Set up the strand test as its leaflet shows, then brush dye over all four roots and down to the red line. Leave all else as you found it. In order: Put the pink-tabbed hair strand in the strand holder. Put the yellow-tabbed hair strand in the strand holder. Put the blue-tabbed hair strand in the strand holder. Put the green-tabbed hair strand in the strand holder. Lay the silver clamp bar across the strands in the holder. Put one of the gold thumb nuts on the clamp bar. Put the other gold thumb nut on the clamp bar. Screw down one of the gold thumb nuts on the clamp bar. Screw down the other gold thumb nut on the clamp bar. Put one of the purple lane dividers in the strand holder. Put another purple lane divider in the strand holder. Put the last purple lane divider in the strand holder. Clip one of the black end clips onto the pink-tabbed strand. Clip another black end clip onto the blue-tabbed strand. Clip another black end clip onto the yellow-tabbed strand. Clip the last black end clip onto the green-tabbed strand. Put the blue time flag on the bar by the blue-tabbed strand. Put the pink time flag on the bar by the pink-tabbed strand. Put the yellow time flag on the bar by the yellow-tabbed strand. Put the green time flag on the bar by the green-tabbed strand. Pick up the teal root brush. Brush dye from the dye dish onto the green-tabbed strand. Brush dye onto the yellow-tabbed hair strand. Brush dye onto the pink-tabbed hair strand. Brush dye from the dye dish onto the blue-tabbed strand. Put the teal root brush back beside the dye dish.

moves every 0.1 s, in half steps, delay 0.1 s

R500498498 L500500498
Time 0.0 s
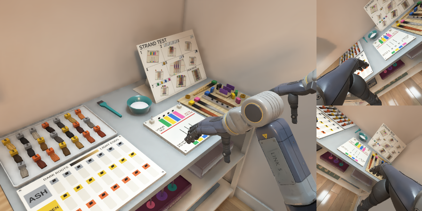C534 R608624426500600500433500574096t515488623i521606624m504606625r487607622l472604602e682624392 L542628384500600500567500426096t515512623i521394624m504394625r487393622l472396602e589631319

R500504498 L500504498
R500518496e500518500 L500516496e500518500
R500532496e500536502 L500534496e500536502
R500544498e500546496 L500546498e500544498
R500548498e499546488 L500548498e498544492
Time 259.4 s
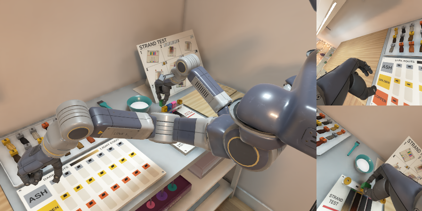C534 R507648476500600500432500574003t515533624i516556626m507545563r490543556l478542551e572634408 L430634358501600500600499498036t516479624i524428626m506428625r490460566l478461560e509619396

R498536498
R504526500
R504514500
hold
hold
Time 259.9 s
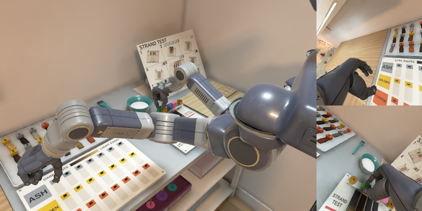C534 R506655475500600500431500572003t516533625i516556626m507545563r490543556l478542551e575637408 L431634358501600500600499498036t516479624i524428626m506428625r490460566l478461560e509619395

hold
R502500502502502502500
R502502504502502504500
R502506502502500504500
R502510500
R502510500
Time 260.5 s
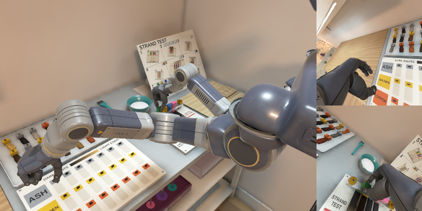C534 R506656476498600502431497573003t516533625i516556626m507545563r490543556l478542551e576638407 L431634358501600500600499498036t516479624i524428626m506428625r490460566l478461560e509619395

R504510500
R504506500
hold
hold
R502500500t501507498i501493497
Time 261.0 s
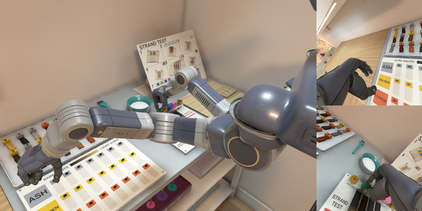C534 R506658476497600502431497573003t516533625i516556626m507545563r490543556l478542551e577639407 L431634358501600500600499498036t516479624i524428626m506428625r490460566l478461560e509619395

Rt500501500i500499500
Rt500498500i500501500
Rt500497500i500502500
R504496500t500496500i500503500
R504492500t500493500i499511499m500500502r500499502l500499501
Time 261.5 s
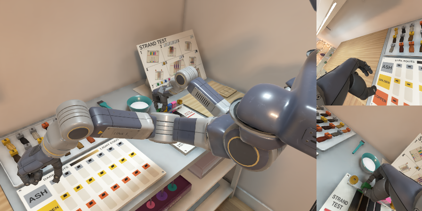C534 R506658476498600502431497573007t515529625i516559626m507545563r490543556l478542551e577639407 L431634358501600500600499498036t516479624i524428626m506428625r490460566l478461560e509619395

R502478500500496500500t500490500i499514499m500497504r500496504l501498505
R502462500500492500500t500495499i499511499m500499507r500499505l500499503
R502442500500484500500t500498500i500505500m500500506r500499503l501499505
R500428500498474500500m499501506r500501504l501499504e465464514
R500428500498468500500m499500505
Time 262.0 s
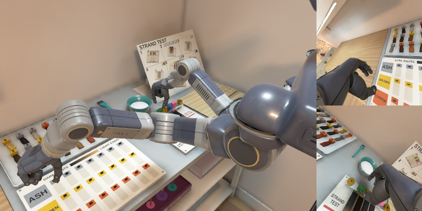C534 R506646476498600501423497564021t515522625i515572626m507544571r490541561l479540557e572633409 L431634358501600500600499498036t516479624i524428626m506428625r490460566l478461560e509619395

R500442500500466500500m500500502r500501503l500499502
R500466500500466500500m500500502r500500502l500500502
R500488500498466498500l500500501
R500498500500466498500r500499501
R502500500500466500500r500499501
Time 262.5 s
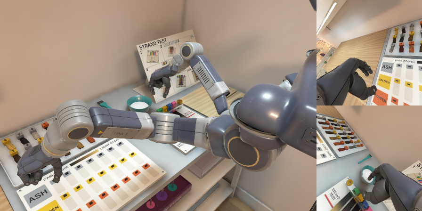C534 R505638476499600500406499535021t515522625i515572626m506543574r490541565l479539559e567628416 L431634358501600500600499498036t516479624i524428626m506428625r490460566l478461560e509619395

R502500498500464500500
R500498498500464500500
R500498500500466500500r500500501e489482523
R502498500498466500500
R502500498498466498500
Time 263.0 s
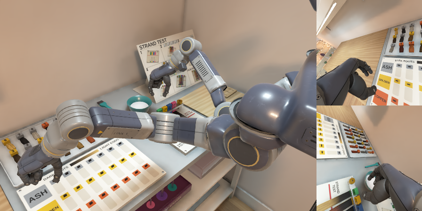C534 R504638475499600500400499501021t515522625i515572626m506543574r490540566l479539559e565625422 L431634358501600500600499498036t516479624i524428626m506428625r490460566l478461560e509619395

R500500500500466498500
R500498500500468500500
R502498500500474500500
R502500498500482500500
R502502498500488500500
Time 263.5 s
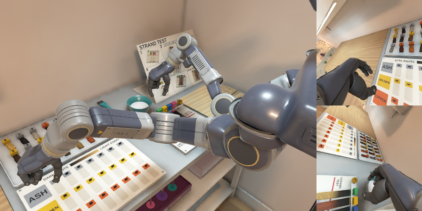C534 R504638475500600500403500474021t515522625i515572626m506543574r490540566l479539559e563622428 L431634358501600500600499498036t516479624i524428626m506428625r490460566l478461560e509619395

hold
hold
hold
B499502495
B498504485
B498507475
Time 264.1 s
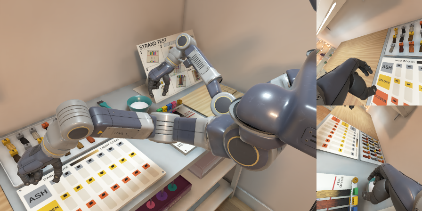C534 R505638476501600500404500473021t515522625i515572626m506543574r490540566l479539559e564621429 L430634359501600500600499497036t516479624i524428626m506428625r490460566l478461560e509619397

B497510466
B495513457
B494516448
B494518441
B494519435
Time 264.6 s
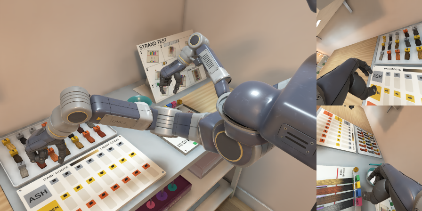C534 R520638484500600500401500489021t515522625i515572626m506543574r490540566l479539559e572621428 L428634381501600500598499481036t516479624i524428626m506428625r490460566l478461560e512619406

B494520430
B493522426
B493523424
B493523423
R502498498 B493523423
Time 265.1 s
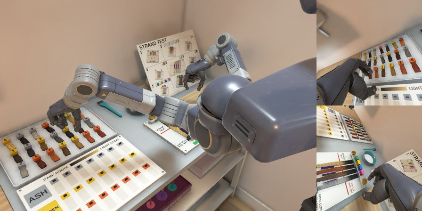C534 R549638493500600499402500518021t515522625i515572626m506543574r490540566l479539559e583621424 L432634420501600500589499454036t516479624i524428626m506428625r490460566l478461560e519619420

B492523425
B493522428
B494520432
B494518437
B494516444
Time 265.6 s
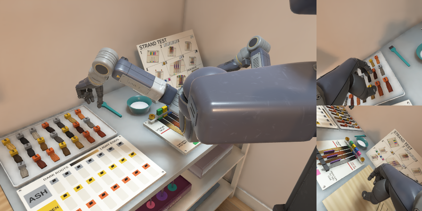C534 R579638492500600499410500544021t515522625i515572626m506543574r490540566l479539559e593621417 L446634455501600500573499431036t516479624i524428626m506428625r490460566l478461560e530619431

B495514451
B496512460
B497509469
B498506479
B499503489
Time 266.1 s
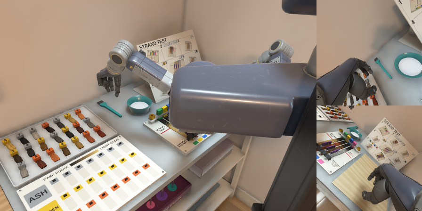C534 R596638488500600499419500558021t515522625i515572626m506543574r490540566l479539559e597621413 L459634473501600500561499421036t516479624i524428626m506428625r490460566l478461560e537619435

hold
hold
hold
hold
L500486500500504500500t499496500i500504499m500504500
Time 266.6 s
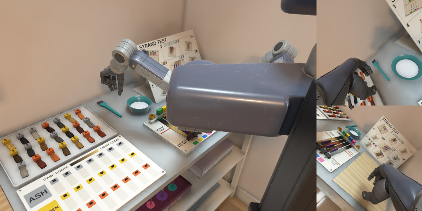C534 R598638488500600499419500559021t515522625i515572626m506543574r490540566l479539559e597621413 L460634474501600500560499420036t516479624i524428626m506428625r490460566l478461560e537619435

L498476502500510502500i500504499
L496482506500518502500i500503500
L496494510500526502500t501495499i499502500
L493498512500532502500t500499500i500500501
L493498514500534502500t501494499i500503499m500504499r500500499l501500499
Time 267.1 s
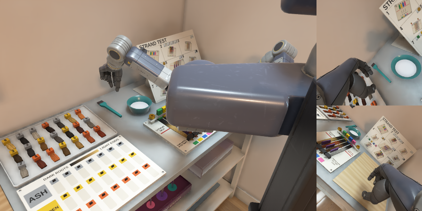C534 R598638488500600499419500559021t515522625i515572626m506543574r490540566l479539559e597621412 L458631477499600499543500410026t515473623i523432625m506432625r490460566l478461560e532616438

L491496516500534502500t500501501i501500500m500501500r500501500l501500500
L493496516502536502500t501493499i499504499m500504499r500500499l500500499
L493498514502536502500t500503501i500498501m500498501r500500501l500500501
L493500514500534502500e468486505
L493498514500534502500e468482505
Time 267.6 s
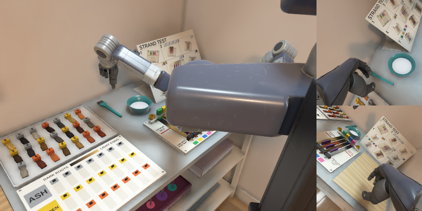C534 R598638488500600499419500559021t515522625i515572626m506543574r490540566l479539559e597621412 L456631482497600500510500400024t515472624i524433626m506433625r490460566l479461560e522613439

L493498514502536502500e466484504
L491506514502536502500e464488502
L491516514502536502500
L493534514502534502500
L493552514502534504500
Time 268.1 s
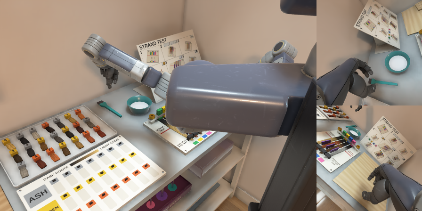C534 R598638488500600499419500559021t515522625i515572626m506543574r490540566l479539559e597622413 L453635487495600502475501403027t515474624i524432626m506432625r490460566l479461560e512610439

L491562514502536502500
L491564514502536502500
L491564514504534502500
L493564512504534502500
L493564512502532502500
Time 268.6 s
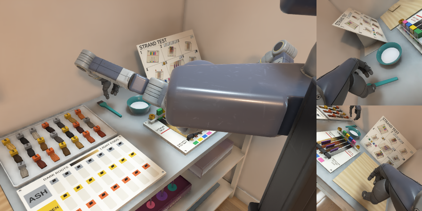C534 R598638488500600499419500559021t515522625i515572626m506543574r490540566l479539559e597621413 L450654492495600506444502417027t515474624i524432626m506432625r490460566l479461560e501613435

L494560510502528502500
L496544508502520502500
L498526504502512502500
L500510500
hold
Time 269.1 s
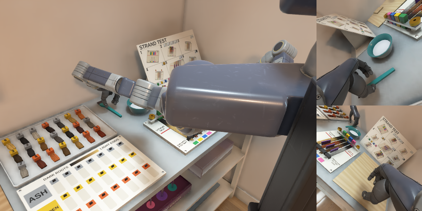C534 R598638488500600499419500559021t515522625i515572626m506543574r490540566l479539559e597622413 L448665494495600508431502428027t515474624i524432626m506432625r490460566l479461560e493613432

hold
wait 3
L504496496
hold
hold
hold
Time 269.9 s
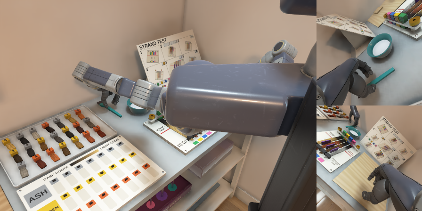C534 R598638488500600499419500559021t515522625i515572626m506543574r490540566l479539559e597621413 L449665494495600508431502428027t515474624i524432626m506432625r490460566l479461560e493613432

L502504498t500499500i500502500m500502500
L502510498
L502518498
L500522498
L500520498
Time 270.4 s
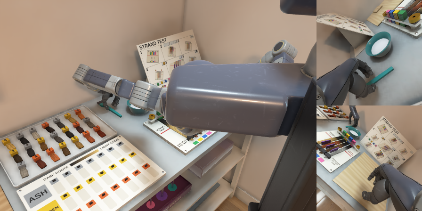C534 R598638488500600499419500559021t515522625i515572626m506543574r490540566l479539559e597621413 L448669494495600508431502428024t515473624i524434626m506434625r490460566l479461560e492614431

L502514496
L504508498
hold
L502502498500500498500
hold
